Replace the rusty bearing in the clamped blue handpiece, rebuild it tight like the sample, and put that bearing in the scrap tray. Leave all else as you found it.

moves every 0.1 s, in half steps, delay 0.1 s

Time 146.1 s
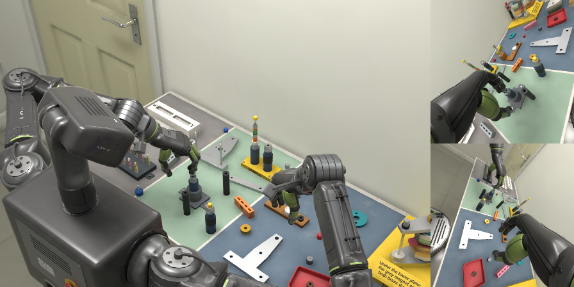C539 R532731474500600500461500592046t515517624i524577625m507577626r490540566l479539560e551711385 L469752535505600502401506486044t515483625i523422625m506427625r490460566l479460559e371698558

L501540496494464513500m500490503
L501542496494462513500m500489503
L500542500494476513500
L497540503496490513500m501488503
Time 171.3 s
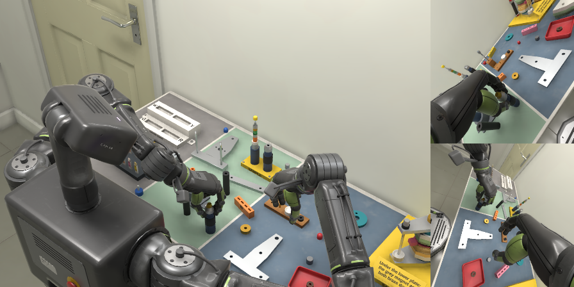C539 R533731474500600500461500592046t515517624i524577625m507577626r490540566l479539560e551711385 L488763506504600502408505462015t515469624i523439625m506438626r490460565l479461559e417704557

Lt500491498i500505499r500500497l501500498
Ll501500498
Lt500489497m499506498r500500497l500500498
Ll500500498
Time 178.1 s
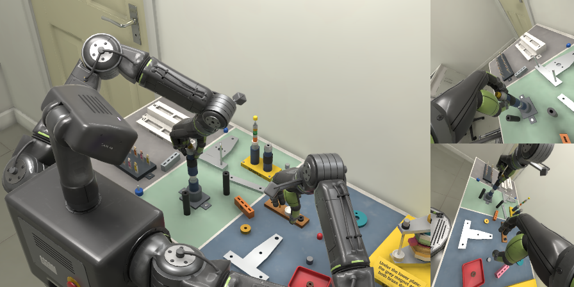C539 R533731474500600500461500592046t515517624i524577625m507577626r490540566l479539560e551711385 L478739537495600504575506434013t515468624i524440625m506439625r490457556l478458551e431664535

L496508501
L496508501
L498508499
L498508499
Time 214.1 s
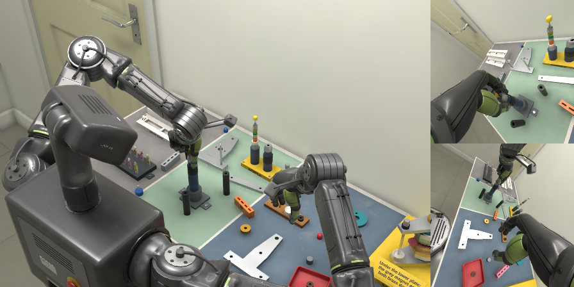C539 R533731474500600500461500592046t515517624i524577625m507577626r490540566l479539560e551711385 L478745538500600500519500402017t515472625i524441626m506439626r490460566l478461560e419672547

L497498497501576498500t502478493i498507496m499512496r500500497l501500497e437502520
L494498498501588498500t502474491i498510495m499514495
L494496498501592498500t500473490i498512495m499514494r500500497l501499497
L494496498501594498500t497472488i498514494m500514493r500500497l501500497e405528523
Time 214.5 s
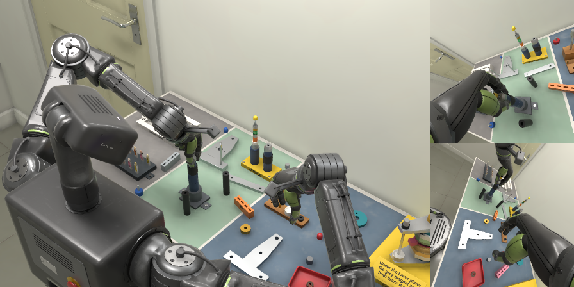C539 R533731474499600500461500592046t515517624i524577625m507577626r490540566l479539560e551711385 L478745537500600500467499406012t520468624i523442625m506441625r490460564l479461558e406673552

L496494499501586498500t493472488i497515494m500514493l501500498
L496494499499572497500t491473488r500500497l500500498
L499494497499548497500t487474488i496516493m500512494l500500498
Lt484475489i496517493r500499497l500500498
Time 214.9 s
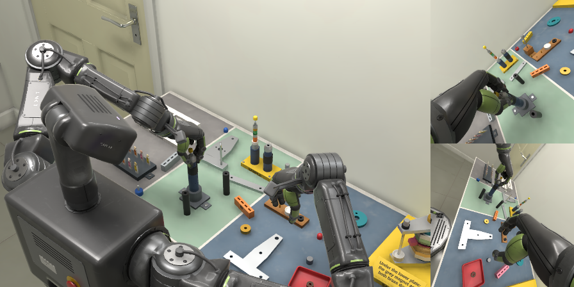C539 R533731475500600500461500592046t515517624i524577625m507577626r490540566l479539560e551711384 L477745537499600500418500442007t528465623i524441625m505443624r490460561l479461555e389679556

Lt481475489l500499498
L499492496498502499500
Lt479475488i498518492r500499498l500499499
hold
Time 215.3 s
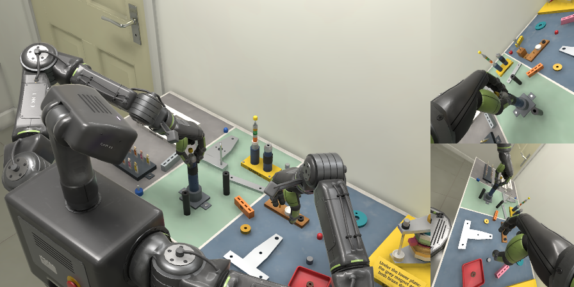C539 R533731475500600500461500592046t515517624i524577625m507577626r490540566l479539560e551711384 L477745538500600501414500450007t528464623i523440625m505444624r490459558l479460552e387680556

Lt482476489i497517493m500509495l500499499
Lt494489497i498508498m500505498
Lt500501500i499499500m500499500r500500501l500500501
Lt500503500i500497500m501497500l500501501
L499494496t499505500i499496500m500495500
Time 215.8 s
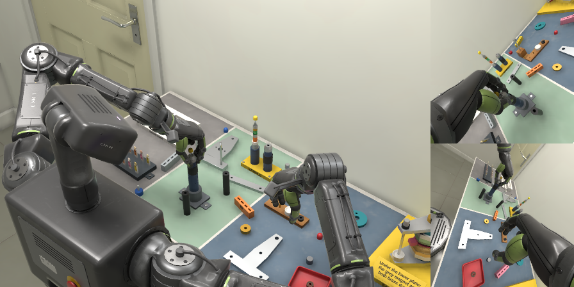C539 R533731474500600500461500592046t515517624i524577625m507577626r490540566l479539560e551711384 L477745537500600500413500450008t529465623i524440626m504444625r490459557l478459551e387680556

Lt495511501i500490500m500487500r500500502l501501502
Lt490512501i500490500m501486500l501502503
Lt490507501i500494500m502488500r500501506l501501505
Lt492502500i500499499m502497500
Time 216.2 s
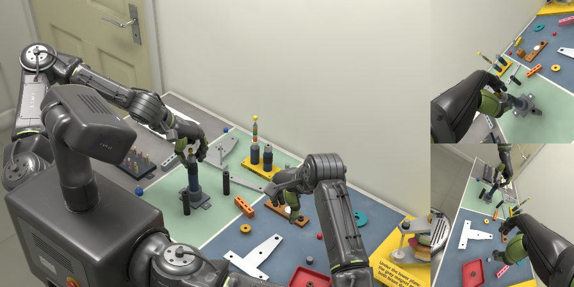C539 R533731474500600500461500592046t515517624i524577625m507577626r490540566l479539560e551711384 L478744537500600500413500450028t524475624i524430626m505432625r490459559l479460554e386680556

Lt495500500i500502500
Li500501500m500503500r500500502l500500502
Lr500500502
Ll500500502
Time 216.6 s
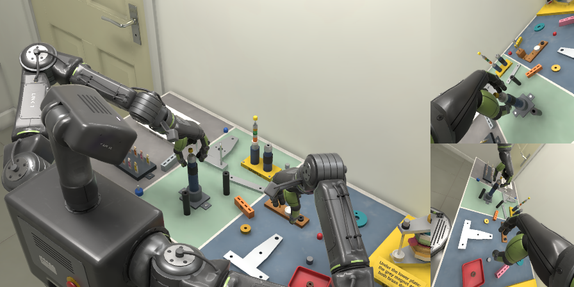C539 R533731474500600500461500592046t515517624i524577625m507577626r490540566l479539560e551711385 L478745537500600500413500450033t516477624i524429626m506429625r491460564l479461558e387680556

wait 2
L496490499
L496478499
L498462499e492478491
L498450499e492472487
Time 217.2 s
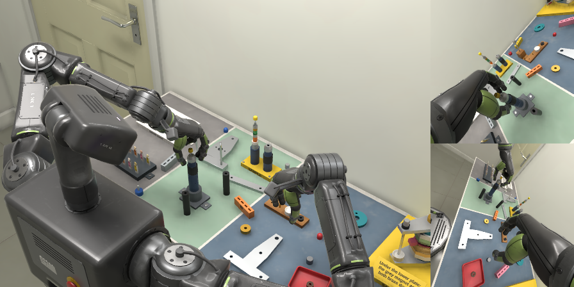C539 R533731474500600500461500592046t515517624i524577625m507577626r490540566l479539560e551711385 L477743537500600500413500450032t516477624i524429626m506430625r491460566l479461560e386680556

L498444499
L494448500
L483462501
L471478499
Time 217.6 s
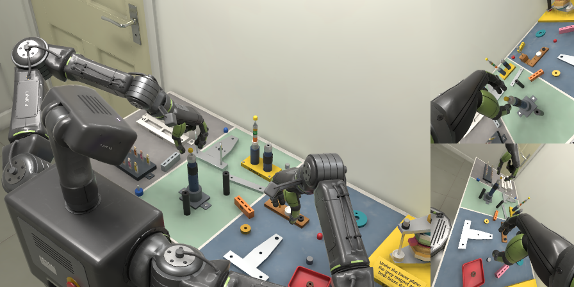C539 R533731474500600500461500592046t515517624i524577625m507577626r490540566l479539560e551711385 L477732537500600500413500450032t516477624i524429626m506430625r491460566l479461560e384675553

L470486497
L475490499
hold
hold
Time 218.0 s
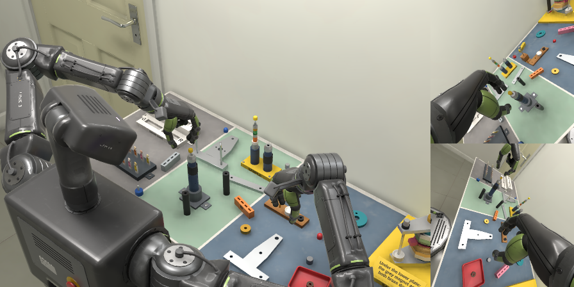C539 R533731474500600500461500592046t515517624i524577625m507577626r490540566l479539560e551711385 L472729537500600500413500450032t516477624i524429626m506430625r491460566l479461560e378675553

hold
hold
hold
L496498499
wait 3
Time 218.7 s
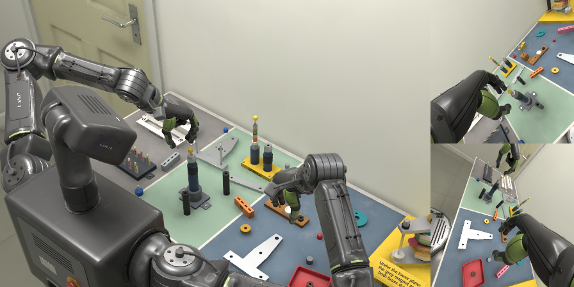C539 R533731474500600500461500592046t515517624i524577625m507577626r490540566l479539560e551711385 L472729537500600500413500450032t516477624i524429626m506430625r491460566l479461560e378675553

L495502494
L495508490
L494514492
L497516497
L498510499
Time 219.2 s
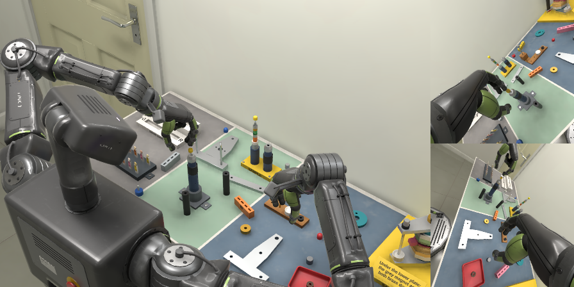C539 R533731474500600500461500592046t515517624i524577625m507577626r490540566l479539560e551711385 L471731536500600500413500450032t516477624i524429626m506430625r491460566l479461560e378676553

L498502499
hold
hold
L496502499
L496506499
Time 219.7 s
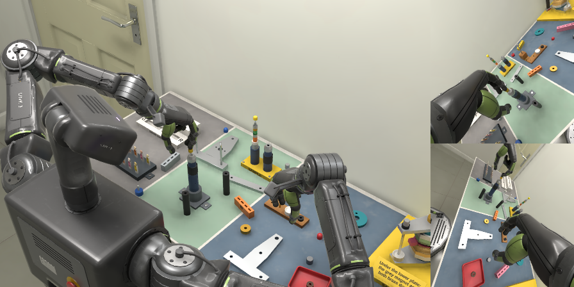C539 R533731474500600500461500592046t515517624i524577625m507577626r490540566l479539560e551711385 L471732536500600500413500450032t516477624i524429626m506430625r491460566l479461560e378676553

L496510499
L494514500
L494520500
L494524500
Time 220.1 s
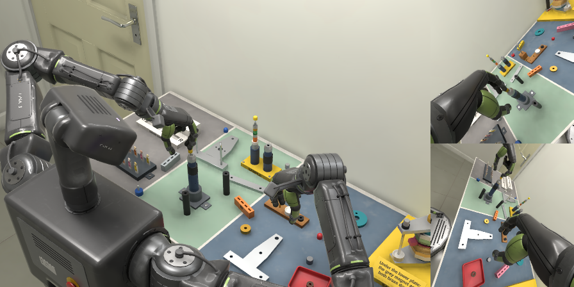C539 R533731474500600500461500592046t515517624i524577625m507577626r490540566l479539560e551711385 L471733536501600500413501450032t516477624i524430625m506430625r491460566l479461560e377677554

L492526500
L491530501i500497501
L491532501
L491534501i500496502
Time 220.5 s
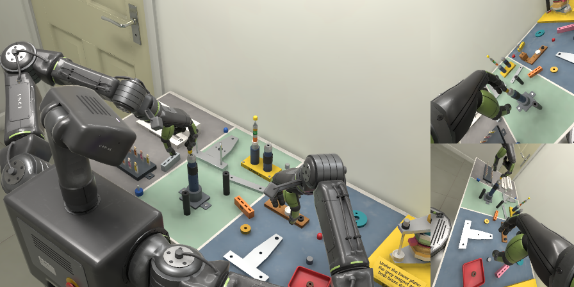C539 R533731474500600500461500592046t515517624i524577625m507577626r490540566l479539560e551711385 L471733536503600501413503450031t516477624i523432624m506430625r491460566l479461560e377678554

hold
Li501495503
Li501494503
Li501493503
hold
L491530501i501492503
L492524500
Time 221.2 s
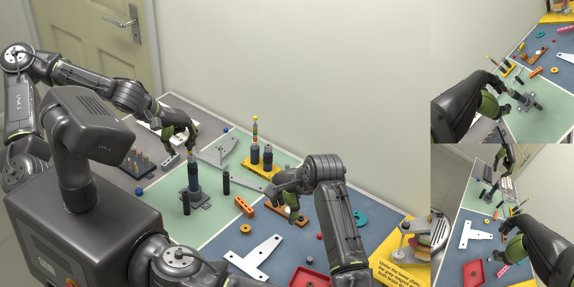C539 R533731474500600500461500592046t515517624i524577625m507577626r490540566l479539560e551711385 L471733536504600501413504450031t516477624i524432625m506430625r491460566l479461560e376678554

L492516500i501492502
L492508498
L494498498
L496484499
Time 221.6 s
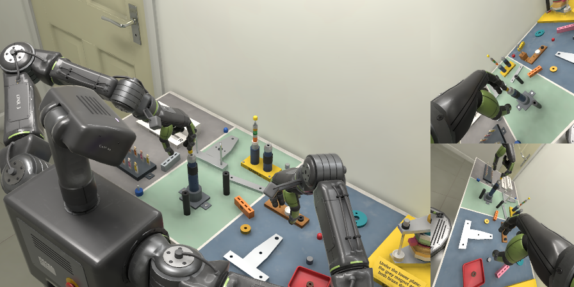C539 R533731474500600500461500592046t515517624i524577625m507577626r490540566l479539560e551711385 L470733535502600500413502450034t516477624i524427626m506430625r491460566l479461560e376678554

L499474497i500499500
L499474497i499504499
L498480499i499505498
hold
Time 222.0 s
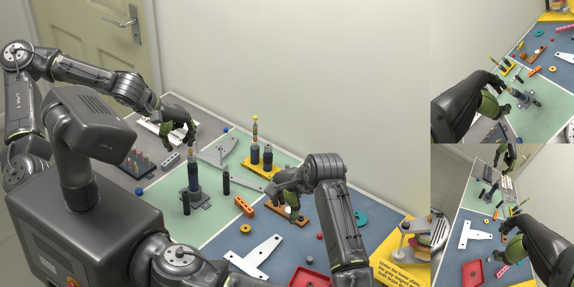C539 R533731474500600500461500592046t515517624i524577625m507577626r490540566l479539560e551711385 L470729535500600500413500450035t516477624i524425627m506430625r491460566l479461560e377676553

Li500502499
Li500501500
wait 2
L496490499
L494480500t499506500i500493500m500493500
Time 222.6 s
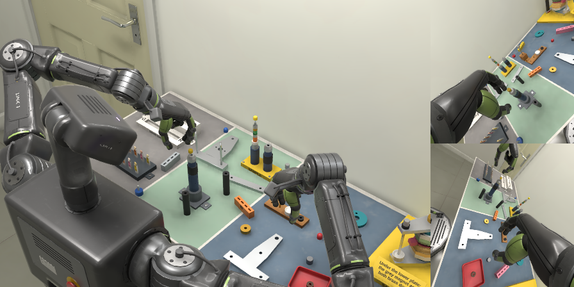C539 R533731474500600500461500592046t515517624i524577625m507577626r490540566l479539560e551711385 L470728535500600500413500450032t516477624i524430625m506430625r491460566l479461560e376676553

L484474510t499515500i500485500m500485500
L473474521e465502491
L456480534t500509500e444516491
L441488547e428532490
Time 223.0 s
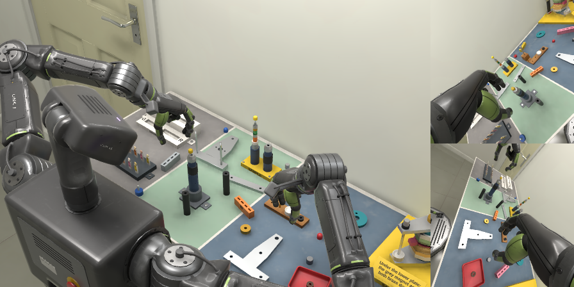C539 R533731474499600500461500592046t515517624i524577625m507577626r490540566l479539560e551711385 L467724537500600500413500450056t515489624i524417625m506417625r491460566l479461560e372675552

L431492554
L425494558
L424494560
L428494557
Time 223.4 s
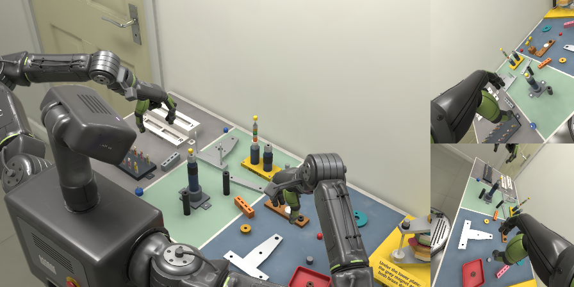C539 R533731474500600500461500592046t515517624i524577625m507577626r490540566l479539560e551711384 L453721549500600500413500450062t515492624i524415625m506415625r491460566l479461560e356684549

L438494550
L449494541
L466494527
L481496515
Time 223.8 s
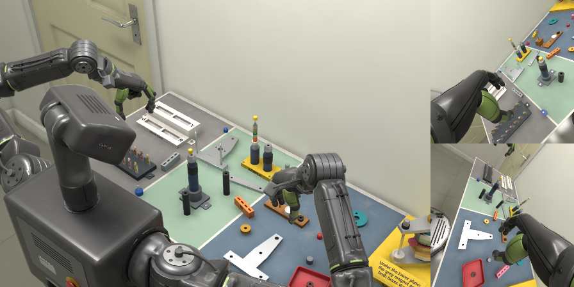C539 R533731474500600500461500592046t515517624i524577625m507577626r490540566l479539560e551711384 L440720560500600499413500450062t515492624i524415625m506415625r491460566l479461560e345694545

L490498505
hold
hold
hold
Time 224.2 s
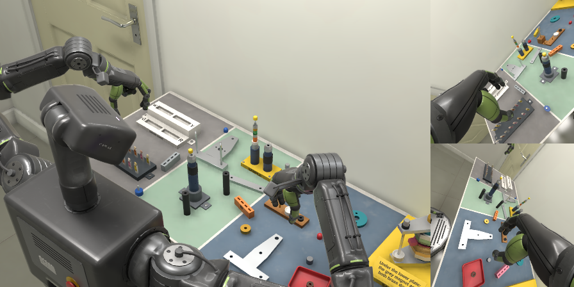C539 R533731474500600500461500592046t515517624i524577625m507577626r490540566l479539560e551711385 L437720562500600500413500450062t515492624i524415625m506415625r491460566l479461560e343695544

hold
hold
hold
L503498499
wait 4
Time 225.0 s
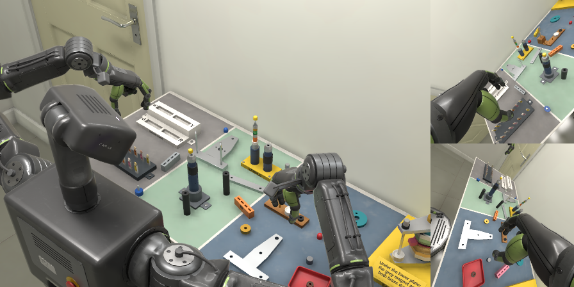C539 R533731474500600500461500592046t515517624i524577625m507577626r490540566l479539560e551711385 L438720562500600500413500450062t515492624i524415625m506415625r491460566l479461560e344695544

hold
hold
hold
hold
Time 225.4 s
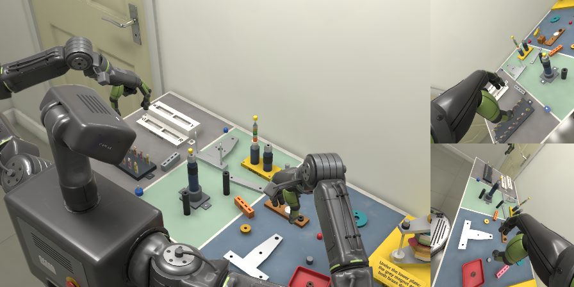C539 R533731474500600500461500592046t515517624i524577625m507577626r490540566l479539560e551711385 L438720562500600500413500450062t515492624i524415625m506415625r491460566l479461560e344695544

hold
hold
hold
hold
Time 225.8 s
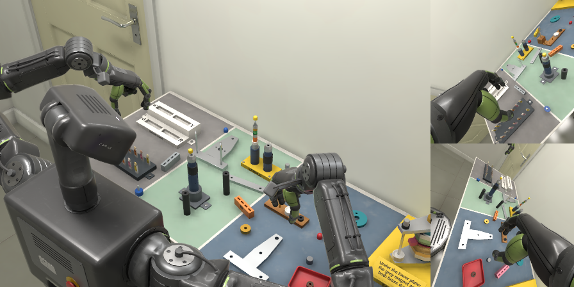C539 R533731474500600500461500592046t515517624i524577625m507577626r490540566l479539560e551711385 L438720562500600500413500450062t515492624i524415625m506415625r491460566l479461560e344695544

done
